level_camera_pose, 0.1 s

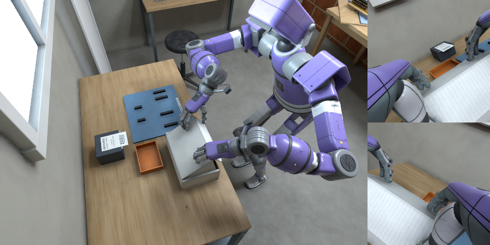R 34 786 609, 1 96 -28, -86 -14 -49, 72, tips 15 7 126, 21 91 126, 4 96 126, -12 93 121. L 79 788 459, -20 96 22, 98 18 10, 71, tips 16 -6 125, 21 -90 126, 4 -94 125, -13 -91 122. Base. Camera 938, -2 79 62, 100 2 0
R508697402501596472414486451072t500500500i500500500m500500500r500500500 L520697365480596522598518510071t500500500i500500500m500500500r500500500 B500500500

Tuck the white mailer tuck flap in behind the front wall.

R508698402493595469416477451070t500501500i500499500m500498500r500499500 L519698364472594520596527508068t499497500i500501500m500503500r500503500
